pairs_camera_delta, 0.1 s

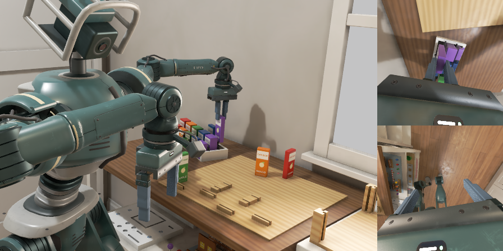R -59 152 881, -4 96 29, -39 25 -88, 110. L 130 -36 1781, -5 96 29, -91 8 -42, 18. Base. Camera 647, 4 -96 -29

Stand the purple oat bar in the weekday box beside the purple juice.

L: position x=+0 y=+5 z=+1 rotation rx=+0.0 ry=-0.1 rz=+0.0 grip=-2 | base forward=+0 left=+0 turn_left=+0.0
